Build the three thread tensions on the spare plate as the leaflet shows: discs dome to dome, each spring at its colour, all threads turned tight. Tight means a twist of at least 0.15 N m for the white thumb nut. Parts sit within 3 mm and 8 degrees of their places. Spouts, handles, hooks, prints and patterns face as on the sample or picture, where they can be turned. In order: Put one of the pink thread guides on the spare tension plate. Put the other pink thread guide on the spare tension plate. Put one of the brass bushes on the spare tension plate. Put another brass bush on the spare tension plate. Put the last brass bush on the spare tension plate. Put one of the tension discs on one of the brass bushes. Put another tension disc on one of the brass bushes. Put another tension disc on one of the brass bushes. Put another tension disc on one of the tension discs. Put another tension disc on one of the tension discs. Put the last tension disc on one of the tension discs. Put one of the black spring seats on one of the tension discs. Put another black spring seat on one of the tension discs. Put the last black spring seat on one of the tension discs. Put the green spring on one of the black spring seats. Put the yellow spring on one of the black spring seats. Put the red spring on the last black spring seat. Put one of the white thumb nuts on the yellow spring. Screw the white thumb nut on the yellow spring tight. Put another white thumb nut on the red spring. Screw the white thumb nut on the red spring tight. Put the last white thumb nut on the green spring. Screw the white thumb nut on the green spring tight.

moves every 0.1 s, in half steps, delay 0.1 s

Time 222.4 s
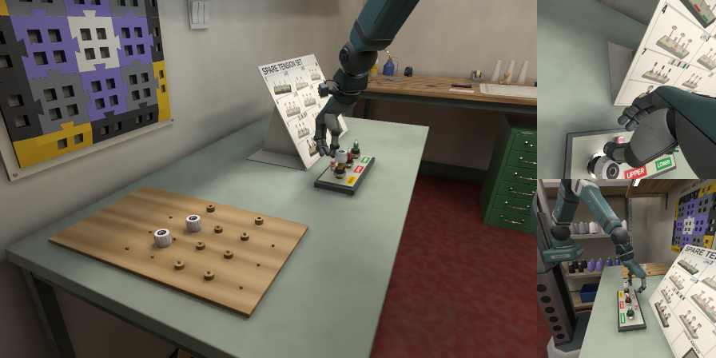C525 R540575453510597476465526590031t520527623i524572626m507573626e571456381

R527502492t493498500
R521502482500502500500t494495501
R513502475t496493501
R504502471500498500500t499490501
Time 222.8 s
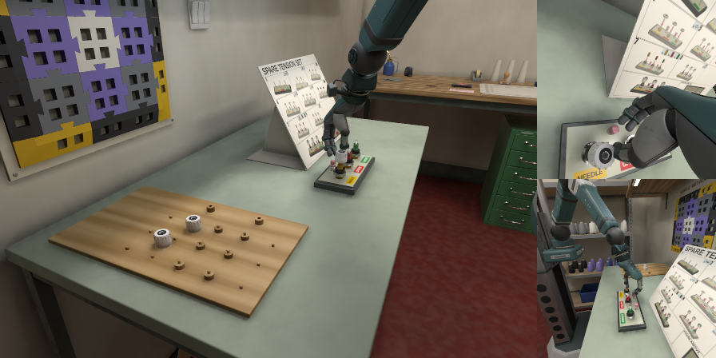C525 R544575451509597475467526591028t511529623i524572626m507573626e573454381

R492500471500496500500t502489502
R484500474500496500500t505488502
R486500484t510491502
R492500494500498500500t512498501
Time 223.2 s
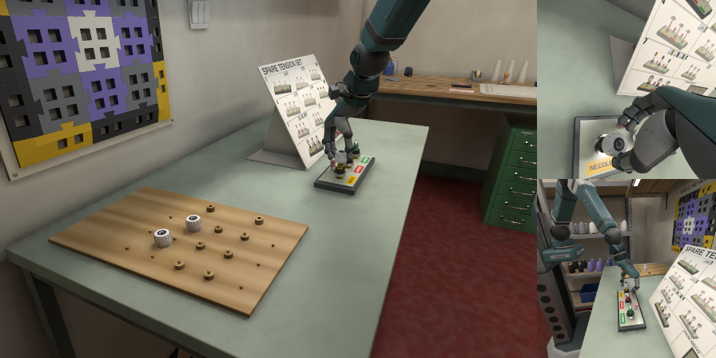C525 R542575446509597476465526590043t509514624i524572626m507573626e572452379

R497500501500500500500t511503500
Rt508505500
Rt505507500
Rt503509499
